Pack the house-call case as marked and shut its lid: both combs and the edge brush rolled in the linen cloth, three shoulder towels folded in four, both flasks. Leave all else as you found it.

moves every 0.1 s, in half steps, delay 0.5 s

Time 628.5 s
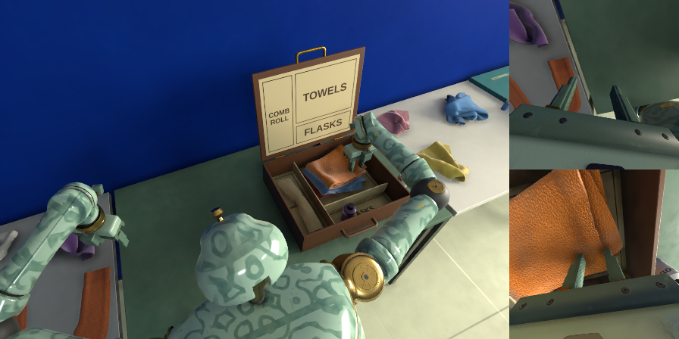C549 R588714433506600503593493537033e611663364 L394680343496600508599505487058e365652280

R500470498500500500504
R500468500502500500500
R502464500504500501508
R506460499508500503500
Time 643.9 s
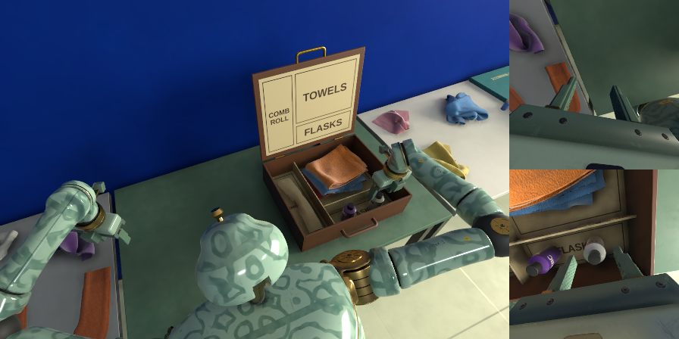C549 R599706398497600508593500537064e625646325 L396679346501599510598501480058e365653282

R503472494502500502500 L536482540521516483497
R505474495502500502500 L541478549523516481500
R505476495504500501500 L548474554526516480500
R505478493504500501500 L551472559526516480500
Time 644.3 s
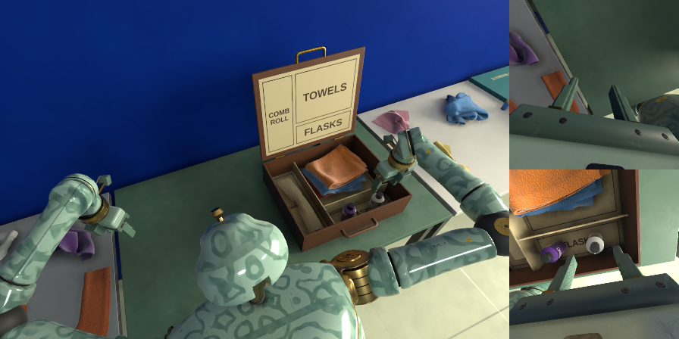C549 R599695397497600508593500537064e624642324 L400677351506599513596497473054e365653286

R508478491 L555470561524514479500
R509480491502500502500 L561466564524514479500
R508482491504500503500 L562466567526516480496
R508482489 L564464569526516480500
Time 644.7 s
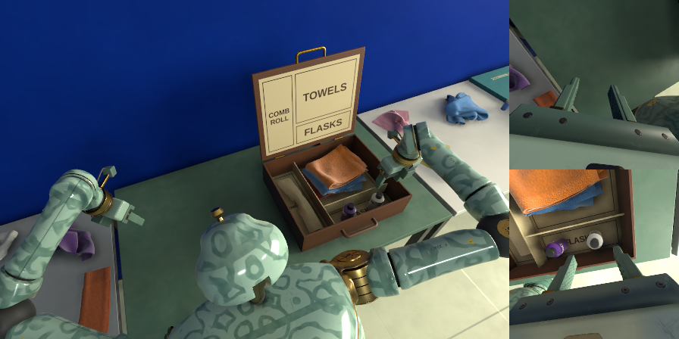C549 R600689396496599510593500537064e623640322 L407673360520595525592491461051e366656291

R508484489504500501500 L564464569526516480500
R510486489 L564464567526516480500
R510486487502500500500 L564464567526514480500
R510486487502500502500 L563464565526514480500
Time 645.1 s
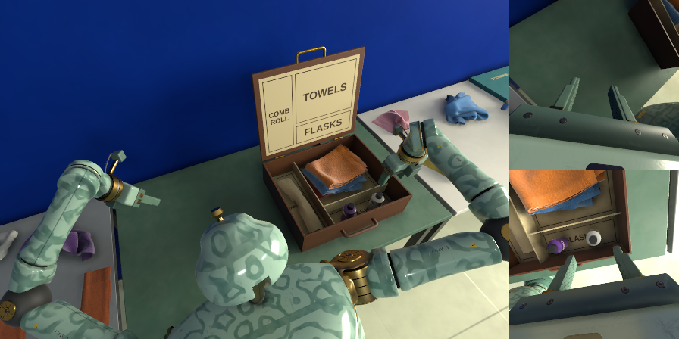C549 R601685395495599512593500537064e622638319 L419667373537585537585486449051e369660300

R508488487504500503500e503506484 L559466562523512481497
R510488487e503506482 L555468559521506481500
R510490485502500500500 L554468557519500483500
R509490483502500500500 L552470557517496482500
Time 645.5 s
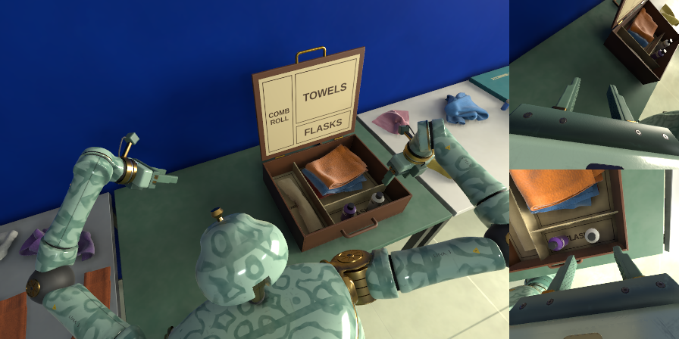C549 R603681393494599514593500537064e622638315 L432660388553571545575484436047e375664313

R509490481504500501500 L552470557515496482500
R511490480 L554470557515496482500
R513490480502500502500 L554468555517496482497
R514490478502500502500 L552468555517496482500
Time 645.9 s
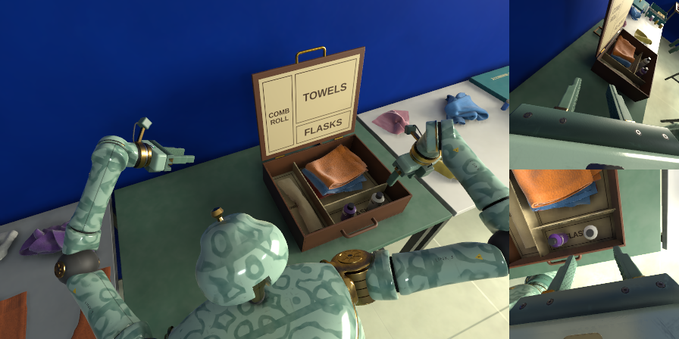C549 R605679390493598516593500537064e622638311 L445653402566555551567485428044e384668324

R512492476502500500500 L552470557517496482500
R512492476502500500500 L552470557517496482500
R514492476504500501500 L552470555515496482500
R514494474 L552470555515494482500
